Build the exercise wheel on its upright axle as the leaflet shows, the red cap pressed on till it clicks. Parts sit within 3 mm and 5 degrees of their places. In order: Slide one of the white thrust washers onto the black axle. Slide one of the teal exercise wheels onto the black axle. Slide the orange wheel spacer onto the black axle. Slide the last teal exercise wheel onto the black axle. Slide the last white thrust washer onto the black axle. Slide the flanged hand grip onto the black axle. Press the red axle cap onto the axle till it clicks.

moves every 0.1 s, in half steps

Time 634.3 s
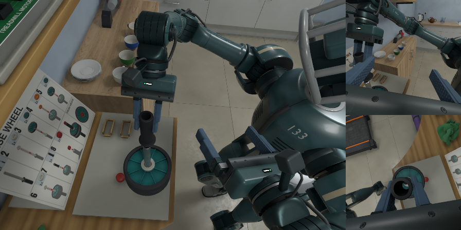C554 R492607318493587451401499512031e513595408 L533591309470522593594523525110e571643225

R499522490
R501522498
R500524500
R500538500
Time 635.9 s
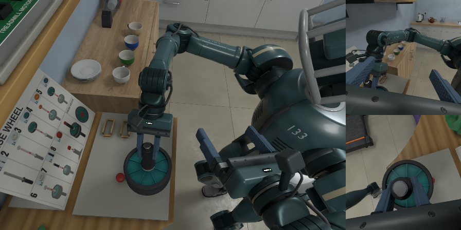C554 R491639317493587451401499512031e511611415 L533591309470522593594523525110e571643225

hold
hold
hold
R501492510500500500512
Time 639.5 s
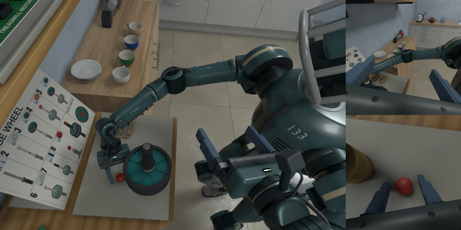C554 R465700322518586453407499464051e511643397 L533591309470522593594523525110e571643225

R500500500500500500460
R500500500500500500460
R500500500500500500463
hold
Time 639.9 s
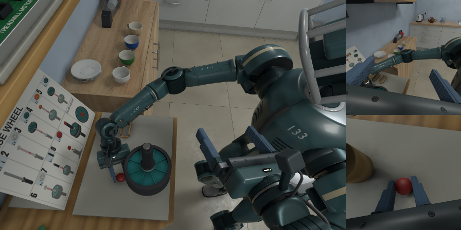C554 R465700322518586453407499464031e511643397 L533591309470522593594523525110e571643225

hold
hold
R500474500
R499446502
R499416502499502502500
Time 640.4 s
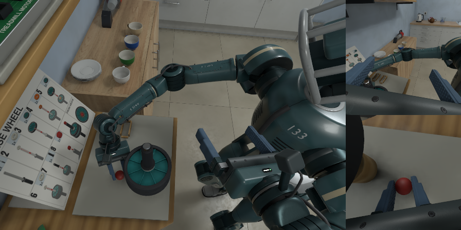C554 R465693322518586453407499464031e510641398 L533591309470522593594523525110e571643225

R499402502500504500500e490448520
R498392503500506500500
R500390504498506499500
R500390507498508499500
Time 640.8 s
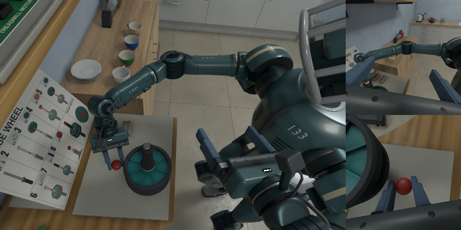C554 R464673323515586451405499467031e509630403 L533591309470522593594523525110e571643225

R502388508501508498500
R505390510501510498500
R510390511500510500500
R518392513500510500500
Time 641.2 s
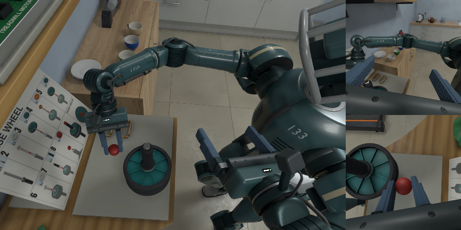C554 R466646325512586451403499475031e508619406 L533591309470522593594523525110e571643225

R524394515500510500500
R537398516500508500500
R552404516498508499500
R570422513498508499500
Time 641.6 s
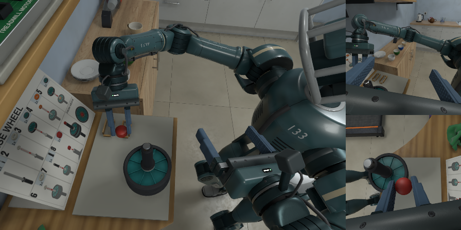C554 R475625329508586449402499482031e510609411 L533591309470522593594523525110e571643225

R583442507501506498500e517468541
R577466498501504498500
R557486491
R530498493
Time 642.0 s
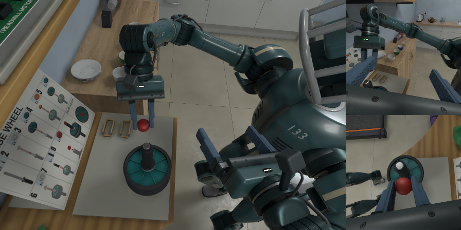C554 R490619329507586450401499484031e513605418 L533591309470522593594523525110e571643225

R509500496
hold
hold
hold
R501502479
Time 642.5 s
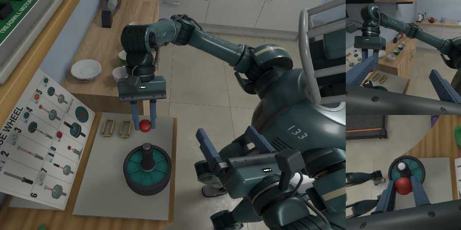C554 R490619328507586450401499484031e513605418 L533591309470522593594523525110e571643225

R505502458
R508506449503500499500
R508510453
R505516470
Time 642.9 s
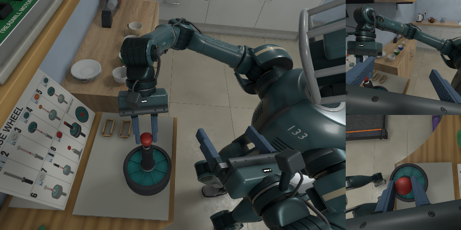C554 R492621318508587451401500484031e511604410 L533591309470522593594523525110e571643225

R501518487
R499516497
R500514500
R500514500
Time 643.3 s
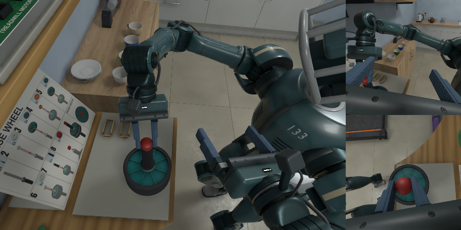C554 R492624317508587450401500484031e511605409 L533591309470522593594523525110e571643225

R500514500
R500514500
R500514500
R502516501
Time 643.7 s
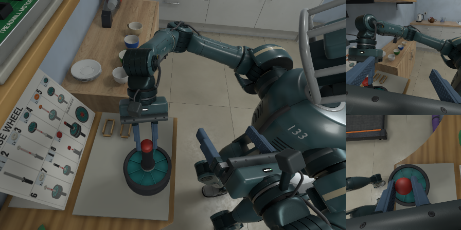C554 R492626317507586450401499484031e511606410 L533591309470522593594523525110e571643225

R499522502
R499526502
R500530500
R498532499
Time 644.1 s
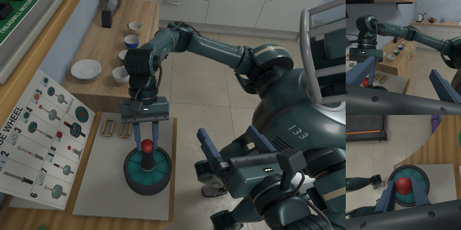C554 R492626317507585449401498484031e511607411 L533591310470522593594523525110e571643225

hold
hold
hold
R497522501
R497514501
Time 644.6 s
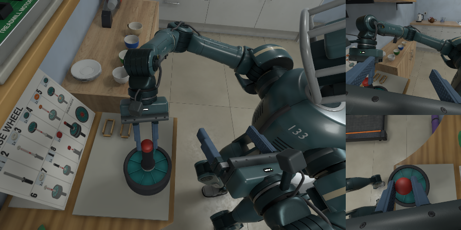C554 R492626317507586449401499484031e511607411 L533591309470522593594523525110e571643225

R498506499
R500500500
R502498501
hold
hold
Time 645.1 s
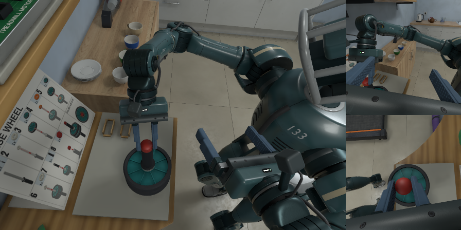C554 R492626317507586450401499484031e511607410 L533591309470522593594523525110e571643225

R500498500500500500515
hold
hold
hold
